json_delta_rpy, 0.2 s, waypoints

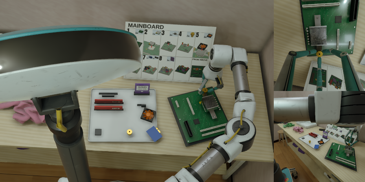R 691 -383 71, -1 0 -100, 13 99 0, 26, tips 0 -19 199, 16 10 200, -17 10 200. Base. Camera -144 -150 1472, 48 6 -88, 17 -99 3

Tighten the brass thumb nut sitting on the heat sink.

{"arm": {"position": {"x": -0.2, "y": -0.1, "z": -0.4}, "rotation": {"roll": 0.0, "pitch": -0.3, "yaw": 64.7}, "grip": 0.17, "thumb": {"thumb_x": 0.0, "thumb_y": -2.0, "thumb_z": 0.0}, "index": {"index_x": 1.7, "index_y": 1.1, "index_z": 0.0}, "middle": {"middle_x": -0.8, "middle_y": 0.7, "middle_z": 0.0}}, "base": {"forward": 0.2, "left": -0.8, "turn_left": 0.0}}
